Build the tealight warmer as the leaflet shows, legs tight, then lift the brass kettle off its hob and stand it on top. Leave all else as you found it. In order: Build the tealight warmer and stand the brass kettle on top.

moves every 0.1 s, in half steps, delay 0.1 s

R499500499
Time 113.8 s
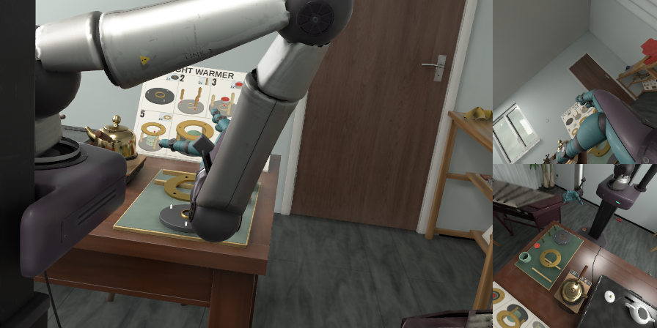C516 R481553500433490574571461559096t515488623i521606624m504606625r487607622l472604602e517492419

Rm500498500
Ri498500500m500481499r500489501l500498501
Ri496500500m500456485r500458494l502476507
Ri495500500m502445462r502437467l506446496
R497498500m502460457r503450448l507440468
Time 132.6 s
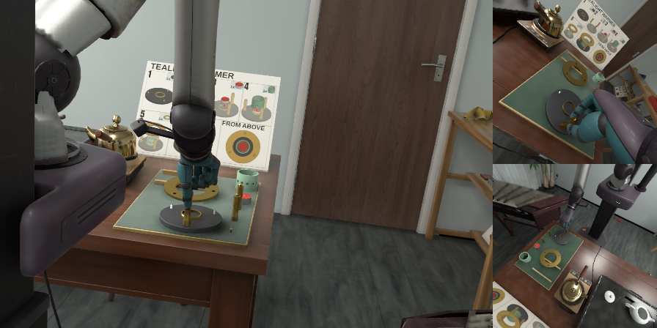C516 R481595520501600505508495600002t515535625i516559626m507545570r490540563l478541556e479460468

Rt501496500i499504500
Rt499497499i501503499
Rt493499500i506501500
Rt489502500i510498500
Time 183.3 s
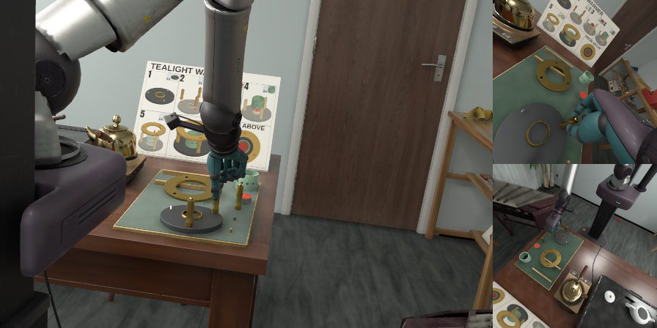C516 R495596540501600506518494598003t515534625i515561626m506544574r490541566l479539560e491469465

Rt501506498i501495498m500500499l500500499
Rt501511497i501491497m500500497r500500497l501500497
Rt501513496i502489496
Rm500500497r500500497l501501497
Rm500500497r500500497l501500498
Rm500500497l500500498
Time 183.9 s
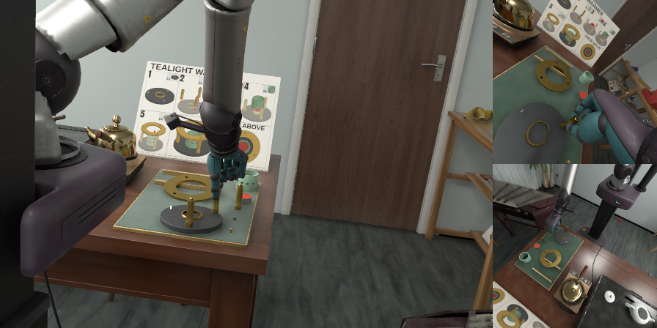C516 R495596540501600506518494598002t515535624i516559625m506544570r490541562l479540556e491469465

Rm500500497r500500497l500500498
hold
Rm500500497r500501497l500501498
hold
Rm500500497r500501498l500501498
hold
Rm500501497r500501498
hold
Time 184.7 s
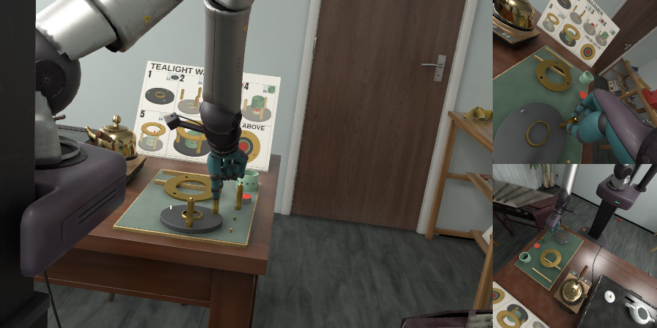C516 R495596540501600506518494598002t515535624i516559625m506544565r490541557l478541552e491469465

hold
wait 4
R497498500
hold
hold
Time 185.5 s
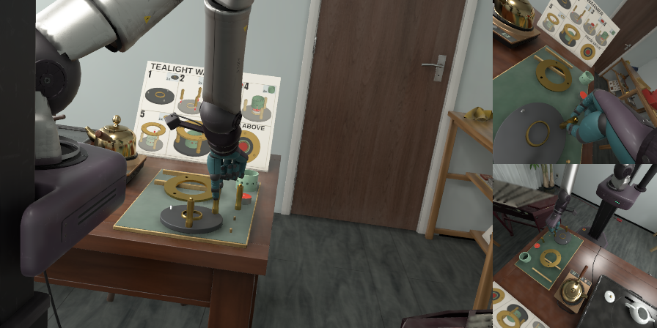C516 R495596540501600506518494598002t515535624i516559625m506545563r490542556l478541551e491469465

hold
Rt501506498i501495498m500500501r500500501l500500501
Rt500496500i500504500m500500502r500499502l500500502
Rt498496500i501505500m500500503r500499503l500499502
Rt495498500i505503500l501499502
R500498497t491502500i509499500m500500502r500500502
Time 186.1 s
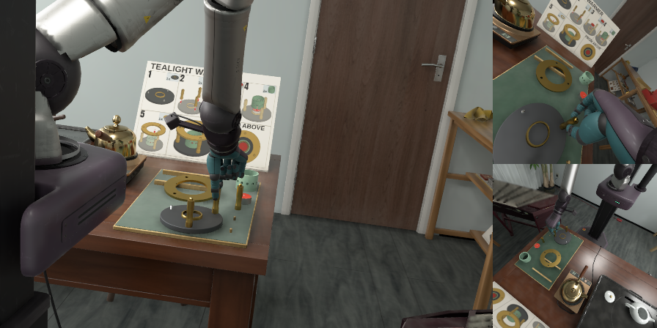C516 R495596540501600506518494598007t515532624i516562625m506545565r490541558l478541553e491469466

Rt489505500i510495500m500499502l501500502
Rt493506500i507494500r500500501
Rt500508499i501492499m500500502r500500501
Rt507511499i495489498
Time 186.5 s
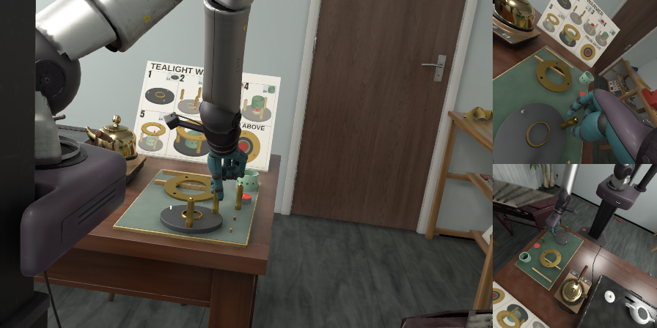C516 R495596540501600506518494598001t503535625i527559625m506544567r490541560l479540555e491469465

Rt510512498i494488496r500500501l500500501
Rt511507499i496493497
Ri497493497
Rt511507498i496493497
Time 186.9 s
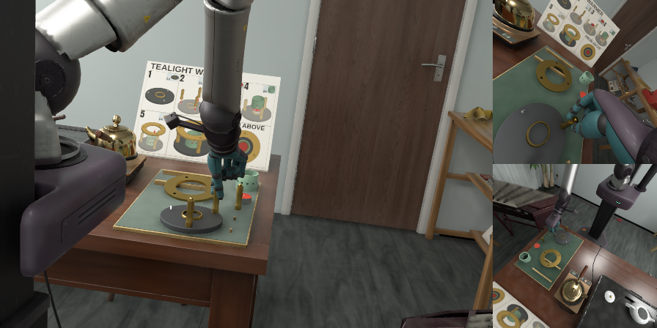C516 R495596540501600506518494598000t505540625i524554625m506545568r490541561l479540556e491469465

Rt511509498m500500501
Rt511510497i496492496
Rt511511496i497491496
Ri497490496
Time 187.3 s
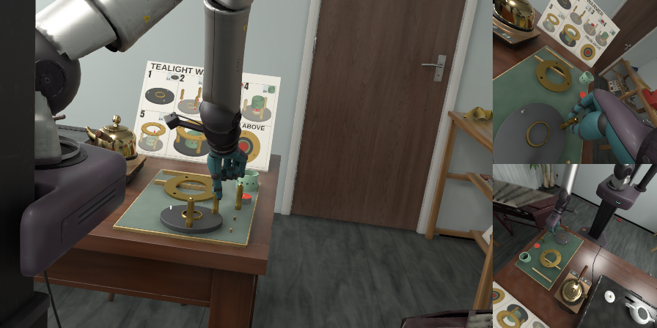C516 R495596540501600506518494598000t508537625i521557625m506545569r490541562l479540556e491469465

Rt510513496r500500501
hold
Rt503499500i498502500
Rt503496500i498505500
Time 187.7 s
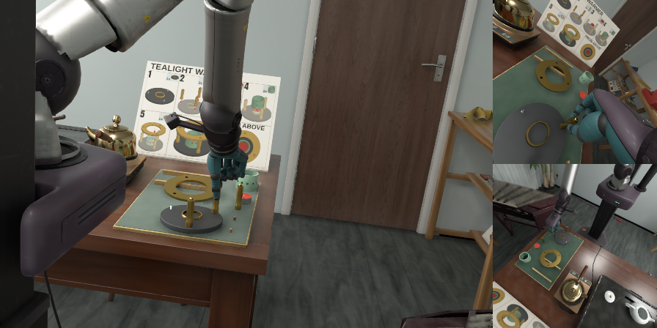C516 R495596540501600506518494598002t514535625i517559625m506545569r490541562l479540556e491469465

hold
Rt498497499i503503499
Rt492500500i508500500
Rt488504500i511496500
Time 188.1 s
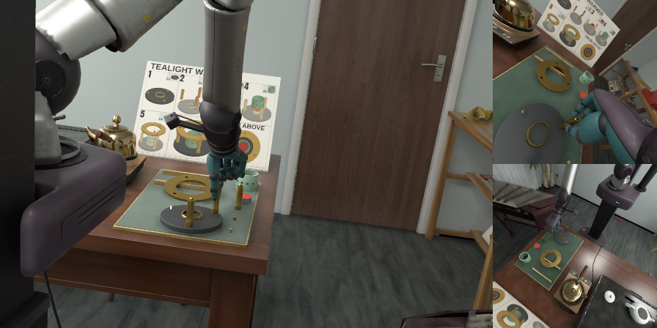C516 R495596540501600506518494598008t516531625i516563625m506545569r490541562l479540556e491469465

Rt489506500i509494500
Rt496508499i503493499
Rt504510499i497491498
Rt510512498i495488497
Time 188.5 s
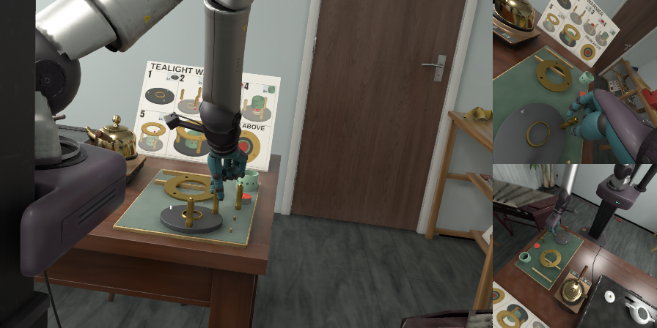C516 R495596540501600506518494598000t503536625i527558625m506545569r490541562l479540556e491469465

Rt512508499i496492498
hold
Ri496493497
Rt509507498
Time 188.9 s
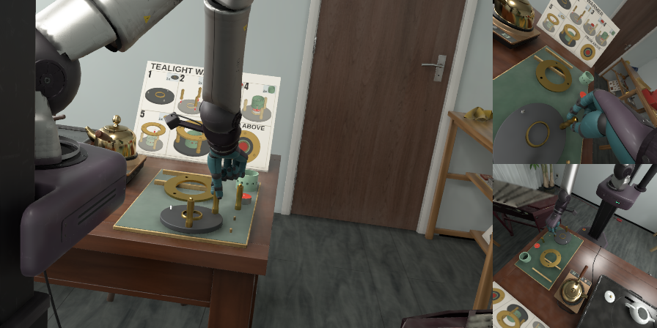C516 R495596540501600506518494598000t508540625i524554625m506545569r490541562l479540556e491469465

Rt510508497i496492496
Rt510509496
Rt510510496i496490496
hold
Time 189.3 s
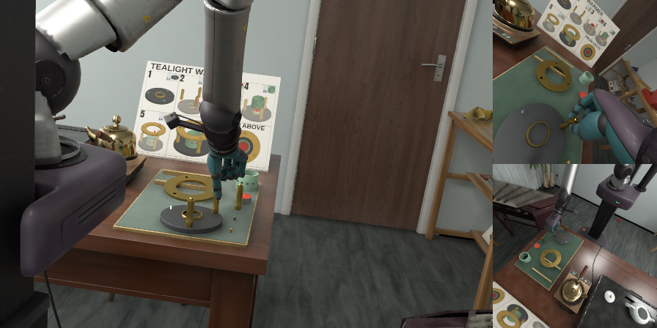C516 R495596540501600506518494598000t510537625i521557625m506545569r490541562l479540556e491469465

hold
Rt504500500i498501500
Rt503497500i499503500
Rt503496499i499505499
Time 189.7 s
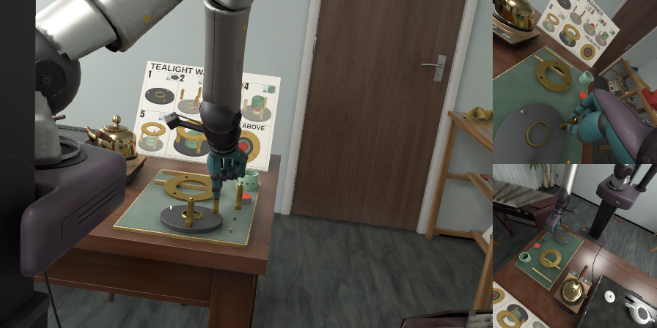C516 R495596540501600506518494598003t514534625i516559626m506545569r490541562l479540556e491469465

Rt499497499i501503499
Rt494499500i506502500
Rt489503500i510498500
Rt488506500i510495500
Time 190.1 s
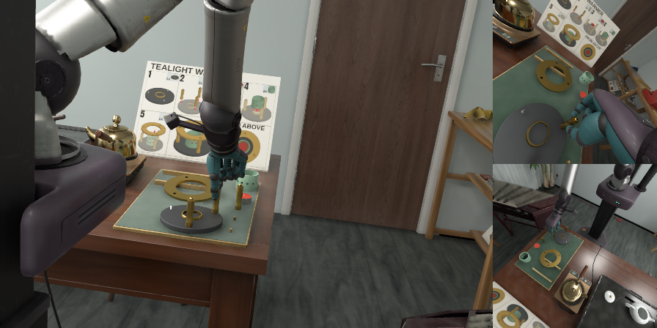C516 R495596540501600506518494598008t514531624i518563625m506545569r490541562l479540556e491469465

Rt493507500i506493500
Rt502509500i500492499
Rt508511499i495489497
Rt510511498i494488496
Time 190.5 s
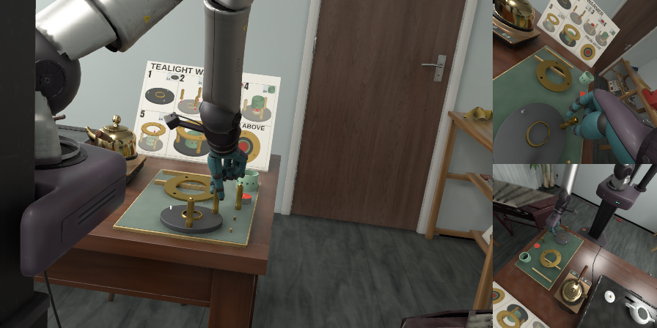C516 R495596540501600506518494598000t504538625i527556625m506545569r490541562l479540556e491469465

Rt511507499i496493498
R499498499
Rt511508498i497493497
Rt511509497i496492496
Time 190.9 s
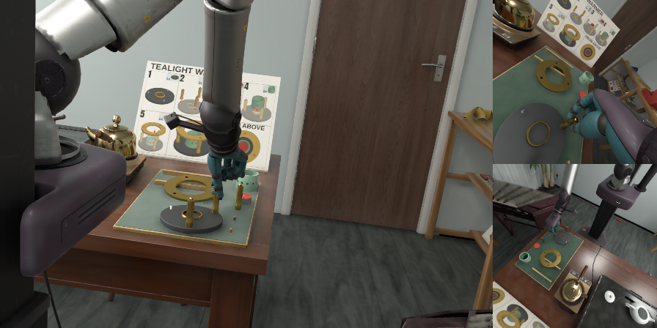C516 R495596540501600506518494598000t507538625i524555625m506545569r490541562l479540556e491469465

Rt511510496
Rt511511496i496490496
hold
Rt509513496
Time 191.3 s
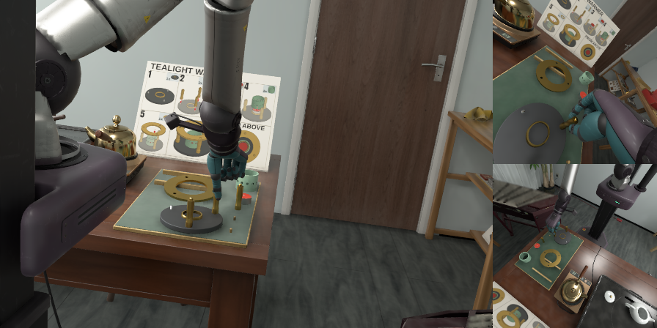C516 R495596540501600506518494598001t510536625i519558625m506545569r490541562l479540556e491469465

hold
Rt503499500i498502500
Rt503496499i498505499
Rt502496499i499505499
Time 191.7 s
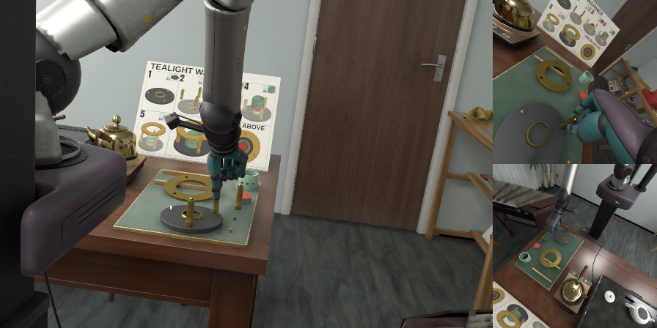C516 R495596540501600506518494598003t514534625i516559626m506545569r490541562l479540556e491469465

Rt497498500i504503500
Rt491501500i509499500
Rt488505500i511495500
Rt491506500i508494500
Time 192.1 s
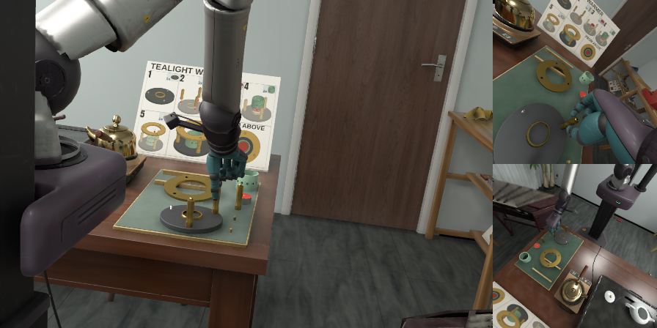C516 R494596540501600506518494598008t512531625i520564625m506545569r490541562l479540556e491469465

Rt498508500i502493500
Rt506510499i497490498
Rt509512498i494488496
Rt511508499i496492497
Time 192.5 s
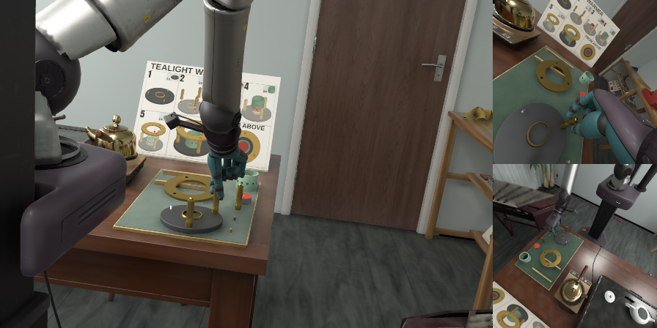C516 R495596540501600506518494598000t505539625i526555625m506545569r490541562l479540556e491469465

Rt509505499
Ri497494497
Rt509507498i496493497
Rt510508497i496492496
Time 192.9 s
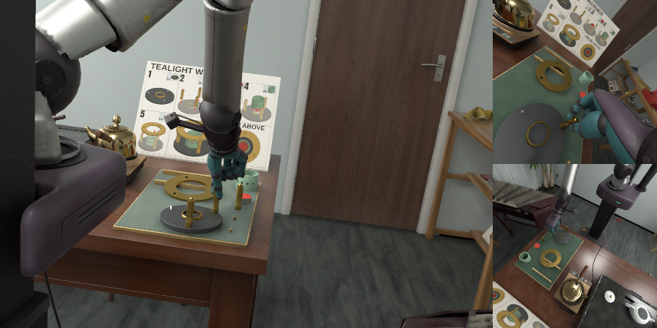C516 R495596540501600506518494598000t508539625i524555625m506545569r490541562l479540556e491469465

Rt510509496i496491496
Rt510511496
Ri497489496
Rt508513496
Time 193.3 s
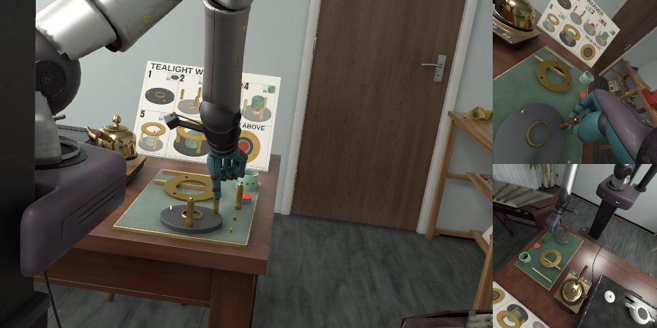C516 R495596540501600506518494598001t511536625i519558625m506545569r490541562l479540556e491469465

Rt504499500i498501500
Rt502497500i500504500
Rt501496499i499505499
Rt498497499i502503499
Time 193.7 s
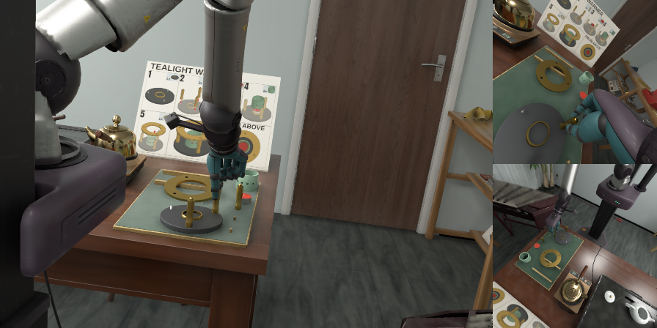C516 R495596540501600506518494598005t515533625i516561626m506545569r490541562l479540556e491469465

Rt493499500i507501500
Rt489503500i511497500
Rt489506500i510494500
Rt495507500i505493500
